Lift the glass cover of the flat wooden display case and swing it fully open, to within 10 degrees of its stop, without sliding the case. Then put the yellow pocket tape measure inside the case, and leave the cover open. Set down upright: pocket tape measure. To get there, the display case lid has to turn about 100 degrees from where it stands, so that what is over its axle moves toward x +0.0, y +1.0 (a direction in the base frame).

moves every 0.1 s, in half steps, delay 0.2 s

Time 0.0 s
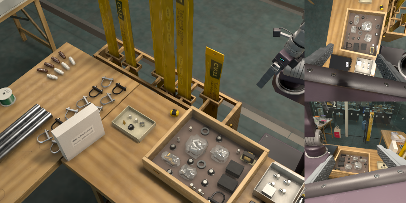C551 R618769625447529420415473546110e683729627 L588762484462593502564524573110e637724535

hold
R500502500 L500502500
R500512500e500512500 L500512500e500512500
R501524502e500526500 L501522502e500526500
R501534502e500538500 L501534502e500538500
R500542500e500542500 L500544500e501542502
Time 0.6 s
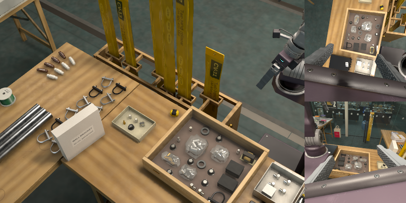C551 R618772625447529420415473546110e683732627 L588764484462593502564524573110e638727535

R500552500e499544503 L500552500e501544504
R500552500e499544503 L501550502e501542504
R501546502e499542503 L501544502e501542502
R501540502e500542500 L500540500e500542500
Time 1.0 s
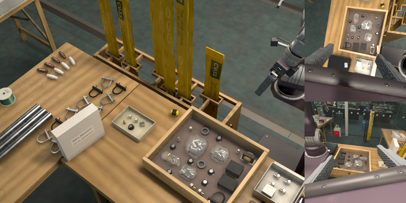C551 R618782625447529420415473546110e683741627 L588775484462593502564524573110e638736535

R500540500e500542500 L500540500e500542500
R500538500e499542498 L500538500e500542500
R500540500e500542500 L500540500e500542500
R500542500e500542500 L500542500e500542500
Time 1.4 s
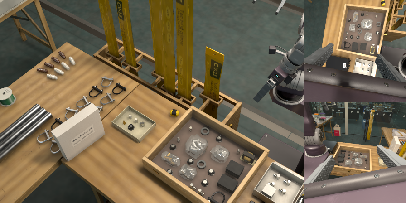C551 R618791625447529420415473546110e683750627 L588784484462593502564524573110e638745535

R500542500e500542500 L501542502e500542500
R501540502e500542500 L501540502e500542500
R501540502e500542500 L501540502e500542500
R500542500e500542500 L500540500e500542500
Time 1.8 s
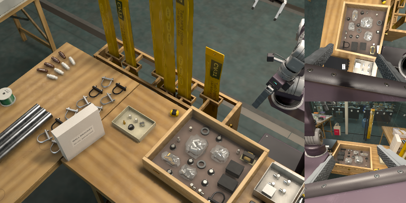C551 R618800625447529420415473546110e683759627 L588793484462593502564524573110e638754535

R500542500e500542500 L500542500e500542500
R500540500e500542500 L500540500e500542500
R501538502e502542499 L500538500e499542498
R501530502e501540497 L500530500e499542496
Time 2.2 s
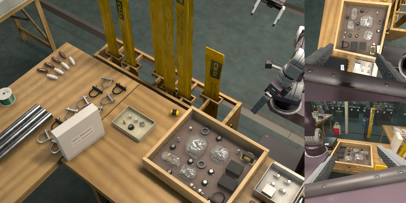C551 R618810625447529420415473546110e683768627 L588802484462593502564524573110e638763535

R500518500e503530497 L501518502e499532496
hold
hold
hold
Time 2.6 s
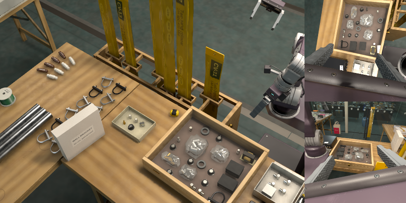C551 R618814625447529420415473546110e683774627 L588806484462593502564524573110e637770535

hold
R501502502
L499504503499502498500
L491518512499508496500
L485534524497514492500
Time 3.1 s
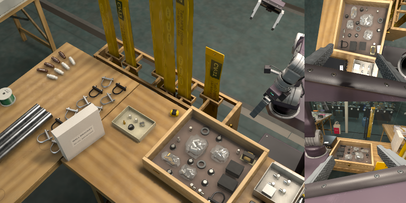C551 R618814625447529420415473546110e683774627 L588806484462593502564524573110e638769535

L480552539495522487500
L477566548496528482500
L478574552495530480500
L480576553493532481500
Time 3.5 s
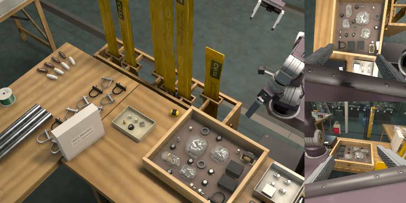C551 R618814625447529420415473546110e683774627 L584816490470595504575520563110e639770536

L483576555492532484500
L486578556493532486494
L487578560493534486500
L488580562493534486484
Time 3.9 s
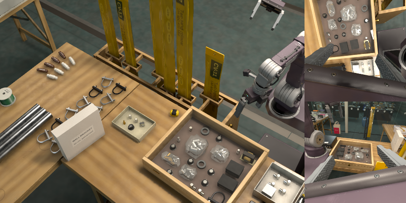C551 R618814625447529420415473546110e683774627 L580832501485599504589512543110e641770536

L488580563494534487500
L489580565492534490488
L491580567493534492500
L494580568491534493488
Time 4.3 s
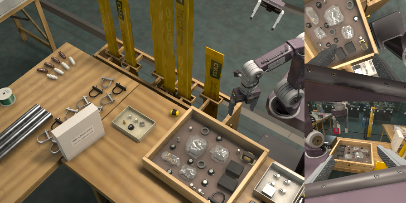C551 R618814625447529420415473546110e683774627 L577850514497600500598503519082e638769533

L497580569492534494500
L498578568492536496489
L500576568492536496500
L504576566491536499492
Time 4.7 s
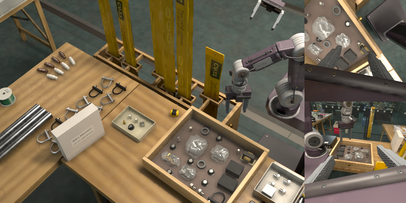C551 R618814625447529420415473546110e683774627 L576867529502600492600498493059e630770533

L507574561492536501500
L509574556494536500495
L511572549493534498500
L510572541493534498500
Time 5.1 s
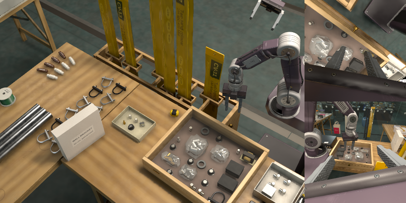C551 R618814625447529420415473546110e683774627 L577884542500599484594494467046e618772539

L507570527493534498500
L506566517494532496500
L504552505496526495500
L501534497497518497500
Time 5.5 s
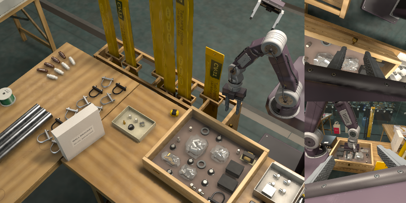C551 R618814625447529420415473546110e683774627 L578899550498597477583489445046e606779550

L501516496
hold
L502498499
hold
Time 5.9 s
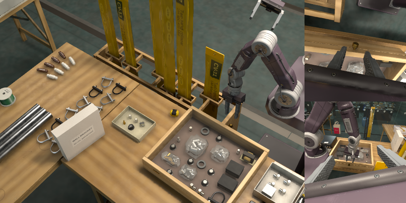C551 R618814625447529420415473546110e683774627 L579906550497597475576486436046e602781553

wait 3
L501498497
hold
hold
L501502497
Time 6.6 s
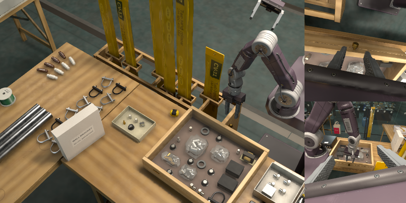C551 R618814625447529420415473546110e683774627 L579905550497597475576486436046e603781553

L502518493
L502534489
L502544487
L500546487
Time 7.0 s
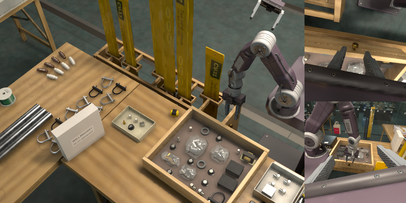C551 R618814625447529420415473546110e683774627 L579909548497597475576486436046e600784554

L500542489
L501536491
L501530491
L502528493
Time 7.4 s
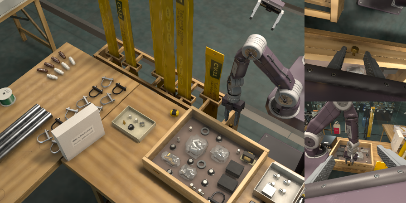C551 R618814625447529420415473546110e683774627 L579919546498597475576486437046e592791557

L502524493
L500518494
hold
hold
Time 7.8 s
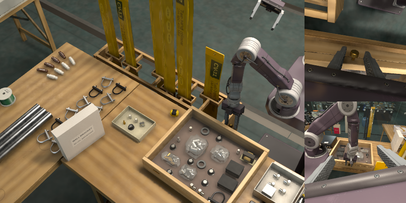C551 R618814625447529420415473546110e683774627 L579924545497597475576486437046e587795558

L502498499
L502498499500502500460
L502500499500502500460
L500500500500500500460
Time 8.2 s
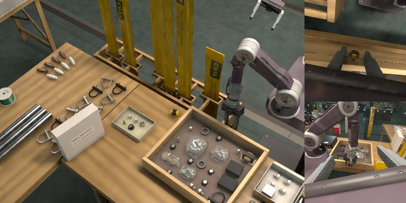C551 R618814625447529420415473546110e683774627 L579925545497597475576486436046e587795558

L503498497500498500479
hold
hold
hold
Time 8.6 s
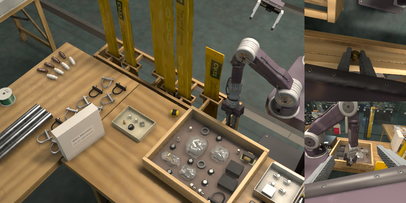C551 R618814626447529420415473546110e683774627 L578925545497597475576486436022e587795558

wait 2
L503490497
L503480497500500500500
L501466496
L500452494499502503500
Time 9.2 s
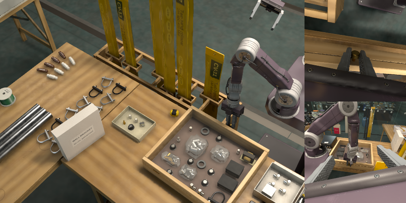C551 R618814625447529420415473546110e683774627 L578923545498597476576486436022e588794557

L497436492
L494420489497504503500
L490406484497504503500
L487396481498504505500
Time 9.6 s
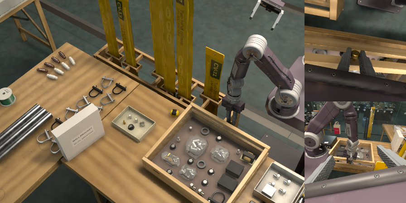C551 R618814625447529420415473546110e683774627 L578911544497597476575486435022e597784552

L483394476496504506500
L481394471496504508500
L476396466494504508500
L474398462494506508500
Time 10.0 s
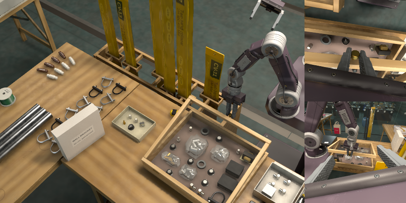C551 R618814625448529420415473546110e683774627 L574890540495597475573487433022e614774542

L470400457494506508500
L467402454493504509500
L464404451491504510500
L461408448491504512500
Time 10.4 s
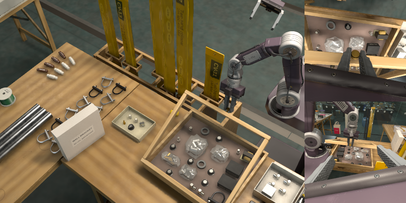C551 R618814626447529420415473546110e683774627 L568869532490596473571488431022e627770535

L458412445491504512500
L454414442492504513500
L450418437492504513500
L449422433490504514500
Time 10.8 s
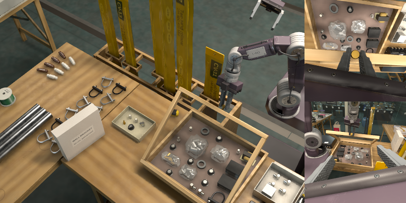C551 R618814626447529420415473546110e683774627 L559850522483594469570489429022e631770533

L447426432488504515500
L443430429489504517500
L442434425489504517500
L439440424489502517500
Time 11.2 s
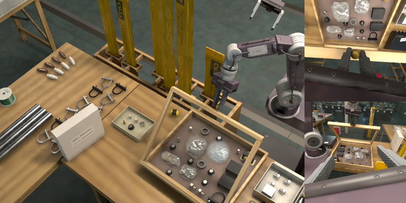C551 R618814626447529420415473546110e683774627 L547834508474590465568491427022e629770532

L438444420490502518500
L436448419488502519500
L435454417488502519500
L432458416486502520500
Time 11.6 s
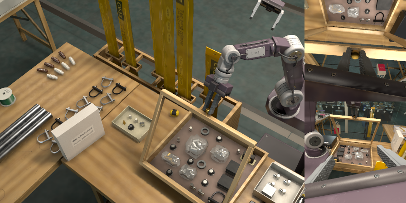C551 R618814626447529420415473546110e683774627 L534822493464584460568494427021e621771530

L432464414486502522500
L432468414486502522500
L432474414486500522500
R503498497 L431480412484500522500
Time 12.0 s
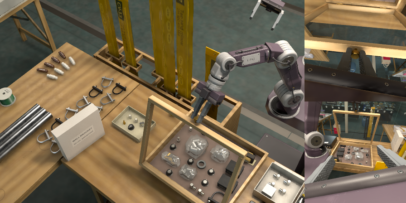C551 R618814626447529420415473546110e683774627 L519815475452575454566497425022e612774525

L429484412485500524500
L431490412485498524500
L434496415484498522500
L439498422484498522500
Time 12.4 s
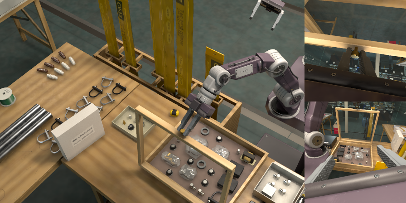C551 R618814625447529420415473546110e683774627 L504812457441562448566499425021e602780517

L450502435488498519500
L460502446489498517500
L472502461491498512500
L484500474494498508524
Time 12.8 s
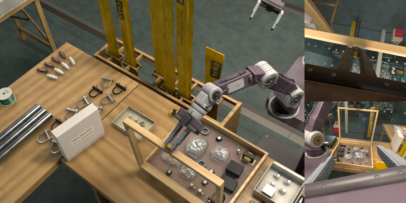C551 R617814625447529420415473546110e683774627 L492813443434548443566501425022e594788511

L495498487
hold
hold
hold
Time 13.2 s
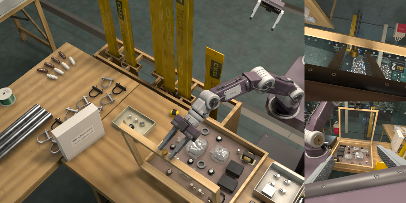C551 R618814625447529420415473546110e683774627 L490813439433545441567502426046e591790509

hold
L501498502
hold
hold
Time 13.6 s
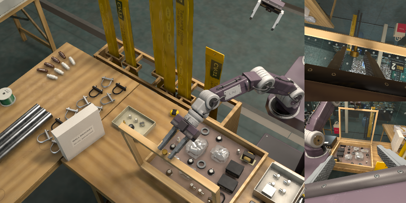C551 R618814625447529420415473546110e683774627 L489813439433545441567502426046e591791509

hold
hold
hold
L503496503
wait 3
L518494521501504496500
L532494544500508489500
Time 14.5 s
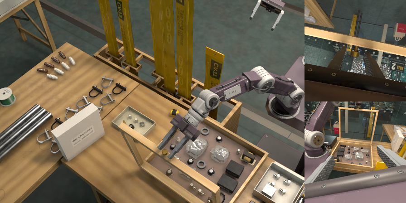C551 R618814625447529420415473546110e683774627 L489813439433545441567502426046e591791509

L535508570502512480500
L531530589506516475500
L522550598508518474500
L513562597509518476500
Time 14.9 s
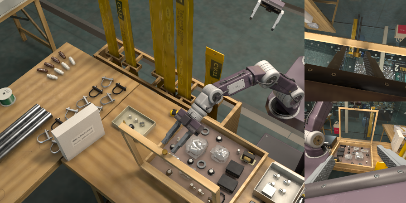C551 R618814625447529420415473546110e683774627 L495814450434552446561496421046e598783515

L508568597509518478500
L506570595508518480500
L506570595508518480500
L506568595508518480500
